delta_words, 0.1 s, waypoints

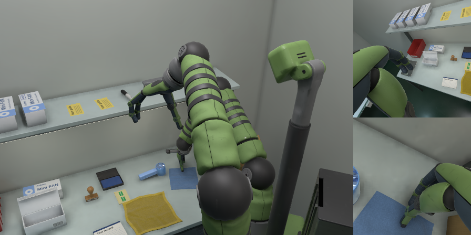R 45 1267 1513, 9 99 -4, -8 5 100, 10, tips 17 23 147, 15 63 144, 6 34 81. L -49 575 895, 0 100 0, 94 0 -34, 118, tips 15 27 141, 23 -110 144, 6 -110 144. Camera 1283, 1 53 85, 100 -1 0

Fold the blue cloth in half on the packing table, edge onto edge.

R right 0 tipaway 0 open 1t499495499i500499500m500500501 L right 0 tipaway 0
